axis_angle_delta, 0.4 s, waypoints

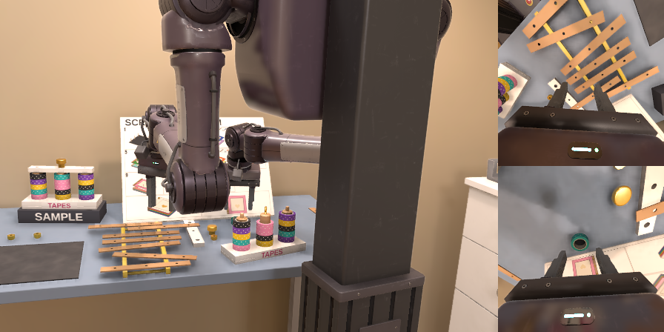R 496 -40 56, 24 -10 -97, 37 93 0, 57. L 418 195 105, 0 0 -100, 77 64 0, 51. Base. Camera -691 471 472, 89 -40 -23, -41 -91 4

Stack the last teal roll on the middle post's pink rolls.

right position: 0.0 -0.1 -0.7; rotation: 0.23 -0.96 0.13 0.1
left position: 0.0 0.0 0.0
base: 0.0 0.0 0.0
